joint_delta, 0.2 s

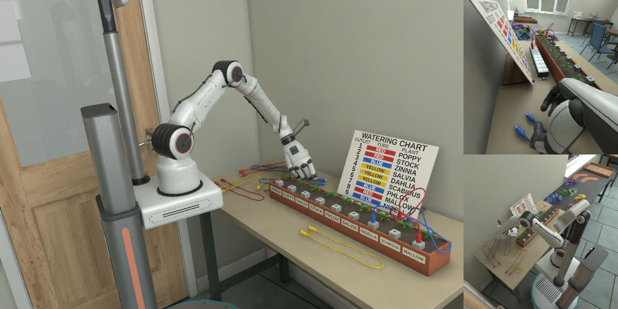R joints -21 52 86 153 -69 14, 707 72 843, 45 -7 -89, -38 -92 -12, 15, tips 24 41 155, 24 93 157, 9 62 106, -14 57 94, -30 55 85. Torso joints 589. Base. Camera -261 -1296 1558, 36 87 -33, 90 -41 -10

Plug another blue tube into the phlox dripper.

R511534460516505550499t500500500i500500500m500500499r500500500l500500500 B500500500
